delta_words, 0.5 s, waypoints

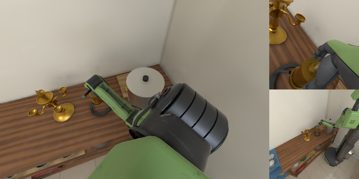R -280 644 405, 3 100 0, -71 2 70, 70, tips 15 3 124, 24 88 125, 6 88 125, -10 42 57. Base. Camera 846, 0 83 56, 100 0 0

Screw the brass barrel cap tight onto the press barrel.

R left 1 down 1 near 1 tipaway 8 ccw 19 tipright 8 close 22t500513500i499492500m500492500r500498507
